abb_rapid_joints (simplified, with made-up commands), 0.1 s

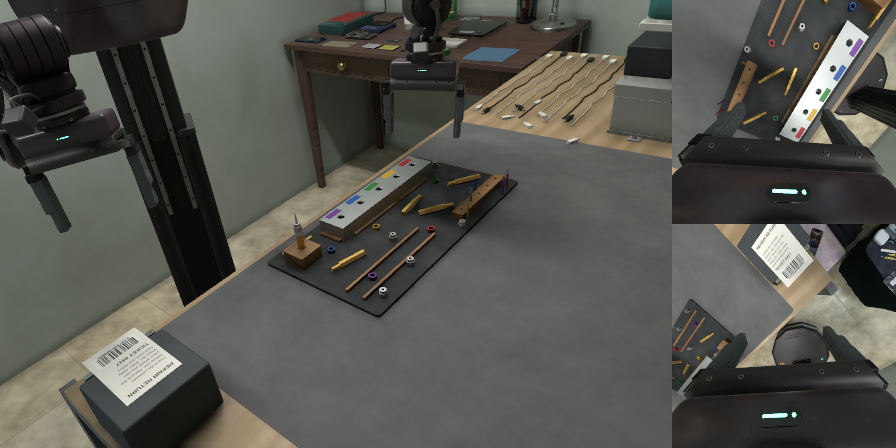R joints 10 -4 -24 113 2 -114 32, 460 -53 221, 16 7 -99, -16 -98 -10, 110. L joints 72 102 -95 110 -60 2 -119, 321 472 151, 10 -12 -99, -59 -81 4, 110. Torso joints 835. Base. Camera 1133 91 539, -82 20 -54, 31 94 -13
T_ROB_R: MoveAbsJ [10.3,-3.7,-24.0,112.8,2.2,-113.6,32.2], v10, fine, tool0;
T_ROB_R: g_MoveTo 110.0;
T_ROB_L: MoveAbsJ [71.6,101.9,-95.4,110.1,-60.0,2.0,-118.8], v10, fine, tool0;
T_ROB_L: g_MoveTo 110.0;
Set_torso [834.9];
Set_base [0.0,0.0,0.0];

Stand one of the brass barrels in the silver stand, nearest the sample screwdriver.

T_ROB_R: MoveAbsJ [10.3,-3.7,-24.0,112.9,2.2,-113.8,32.2], v10, fine, tool0;
T_ROB_L: MoveAbsJ [75.0,101.5,-98.5,110.8,-60.4,1.4,-126.4], v150, fine, tool0;
Set_torso [834.0];
